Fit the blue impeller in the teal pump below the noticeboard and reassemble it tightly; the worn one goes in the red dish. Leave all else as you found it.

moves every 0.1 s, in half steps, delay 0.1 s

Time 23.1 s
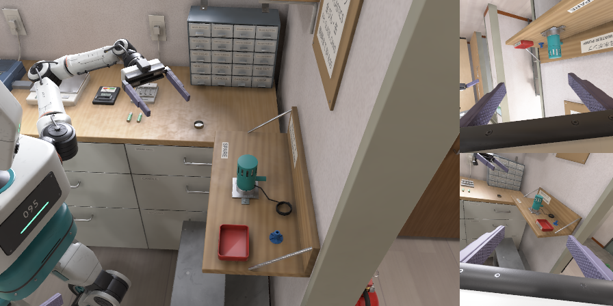C544 R441668316555527579583483447128e356709262 L462666470560525424578504563128e350674520

hold
R500496500 L500496500
R500484500e500484500 L500484500e500484500
R500470500e498470500 L500470500e500468500
R500458500e500460500 L500460500e500460500
R500450500e506454499 L500450500e502456500
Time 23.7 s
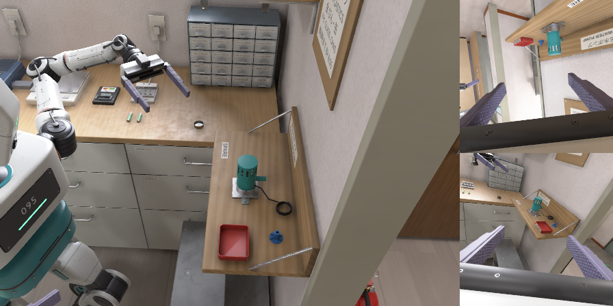C544 R441663316555527579583483447128e356705262 L462661470560525424578504563128e350670520

R500454500e504456499 L500452500e502458500
R500462500e500462500 L500460500e500462500
R500462500e500462500 L500464500e500464500
R500464500e500464500 L500466500e500464500
R500466500e500466500 L500466500e500466500
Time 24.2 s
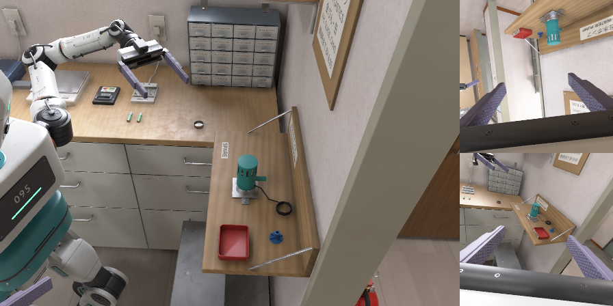C544 R441651316555527579583483448128e357694262 L462649470560525424578504563128e351659520

R500464500e500466500 L500464500e500466500
R500466500e500466500 L500466500e500466500
R500468500e498466500 L500468500e500466500
R500466500e498466500 L500468500e500466500
R500468500e498468502 L500470500e498466500
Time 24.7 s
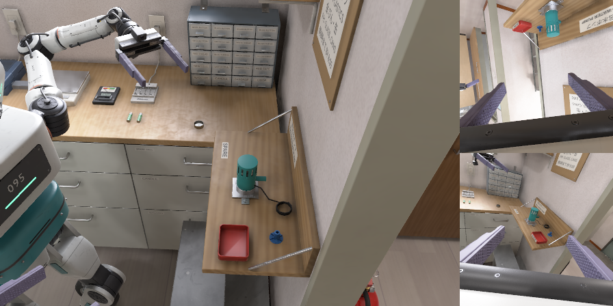C544 R441641316555527579583483447128e357682262 L462639470560525424578504563128e351648520

R500480500e493476503 L500480500e496472499
hold
hold
hold
hold
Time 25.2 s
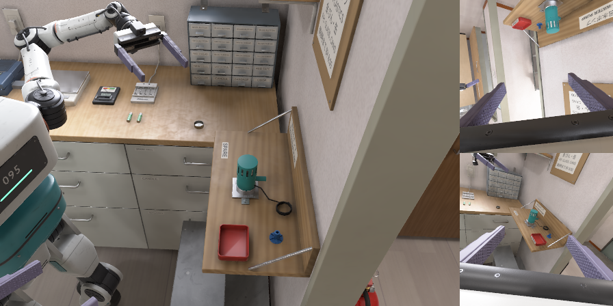C544 R441639316555527579583483447128e356679262 L462637470560525424578504563128e350644520

hold
B502500503
B512500514
B526501531
R508502501 L506502501 B539502548
B547502558
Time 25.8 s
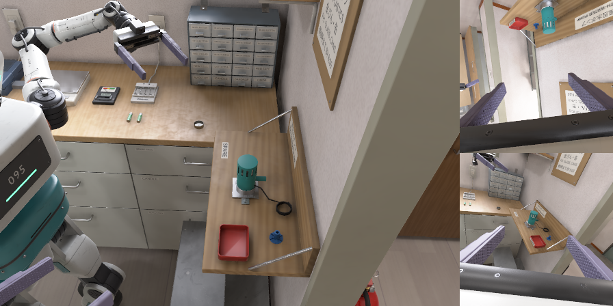C544 R449638318552526581586483451128e367679261 L463636473564525427575504566128e350644518

L501500502 B549502560
R500500500 B546502556
B537502546
B524501530
B509501512
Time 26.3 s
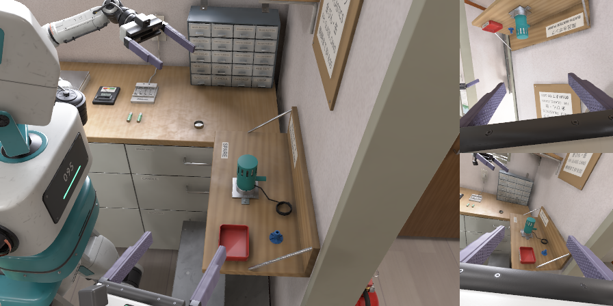C544 R488639336533527591594483471128e420679262 L469636490577525442559504581128e348644509

R493496497 L495498496
hold
L500500500
hold
hold
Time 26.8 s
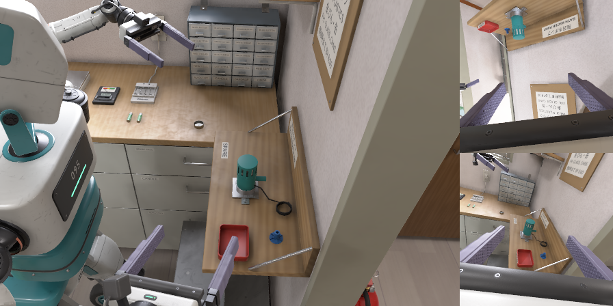C544 R491638338531527591595483472128e424679263 L469636492578525443558504582128e348644509

hold
R505514522498504504494 L517516473520520494496
R511528547495508506489 L536532446541540488492
R516534556494508508500 L544540439547548485500
R515532553495508506484 L542538440546550482496
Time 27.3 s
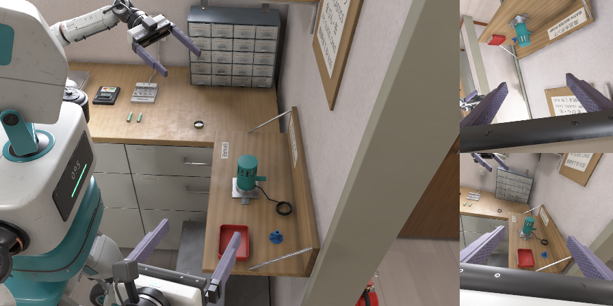C544 R493642345534530589594485469120e425679263 L474641484568533435572485568120e356644515

R511530552495510506500 L537538440544550481500
R512530554495510506494 L538538443543550483496
R512532554497510507500 L540538444542550482500
R513532552497510507495 L539540445542552480495
R513530552495508506500 L538538447542552480500
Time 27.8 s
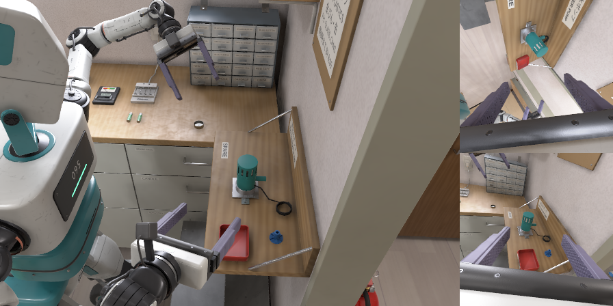C544 R496651360540537584592490461101e429679266 L485652468540554426587453513107e387648527

R513530552495508506494 L540536448540552481496
R513532552497510507500 L540538448538554480500
R511532552497510507495 L540538448538554480496
R511530552495510506500 L539536450539554483500e626504449
R513530552495510506494 L538536452539554483497
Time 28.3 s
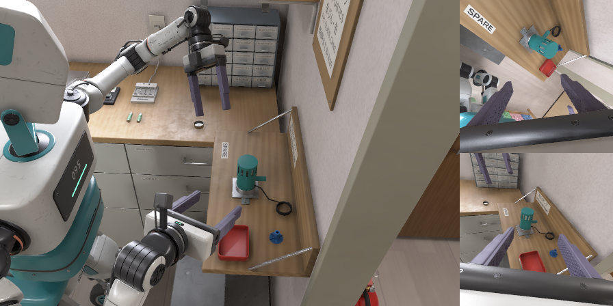C544 R500661376545544578588495453090e440679273 L497663453513578438564446445099e434657519

R513532552497510507500 L539536454539554483500
R511532552497510507495 L541536455538554485496
R511530552495510506500 L541534455537556487500e565452438
R513530552496512505494 L540534457537554487496e549432443
R513530552496512505500 L543532461537552487500e546436435
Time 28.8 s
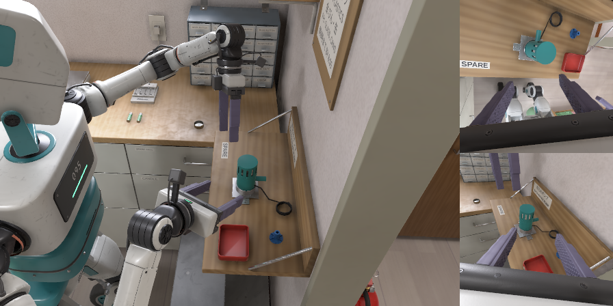C544 R503669389549550572584498445073e449680282 L507672442500593464521465409088e454651504

R511530552497510505495 L544532459536554488496e544438426
R512534550497510507500 L545532461538552489500e538440419
R511530547497510505500 L543528465536546490500e534458419
R506516529496506503500 L525516479523528493500
R502504510 L508504493508510497500
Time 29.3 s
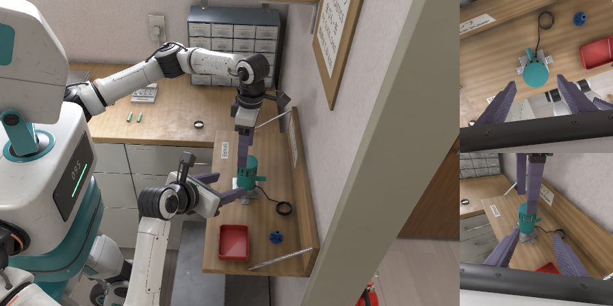C544 R507677403553555565578500437068e458681297 L519680431499600500473500404084e466635480

R499500502500500500500 L500500500
hold
hold
hold
L504528500498514499500
L509558500498530499500
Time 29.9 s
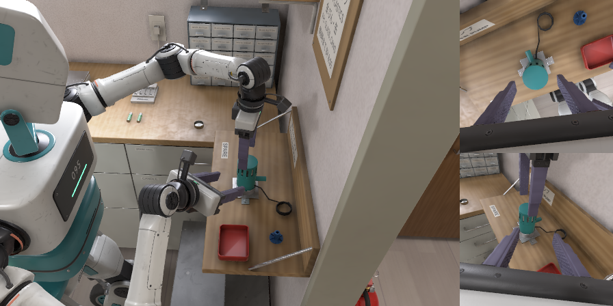C544 R507677403553555565578500437068e458681298 L519680431500600500472500404084e466635480

L508568502500532500500
L502562501500528500460
L500538500500518500460
L500512500500506500460
hold
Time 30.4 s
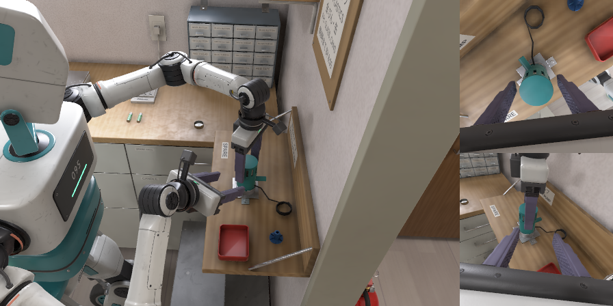C544 R507677403553555565578500437068e458681298 L520695431500600500450500414084e467642483

L500498500500500500460
L500498500500500500490
L500498500500500500490
L500498500500500500490
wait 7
L498496499
hold
hold
hold
L498496499500454500500
L498496499500410500500
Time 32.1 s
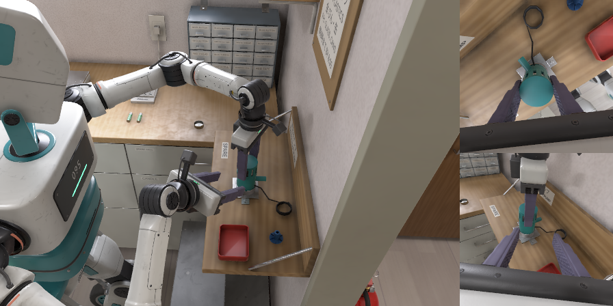C544 R507677403553555565578500437068e458681298 L520695431500600500453500412057e467642483

L498496499500394500500
L498496499500392500500
L498496499500392500500
L498496499500394500500e498488499
L498496499500394500500
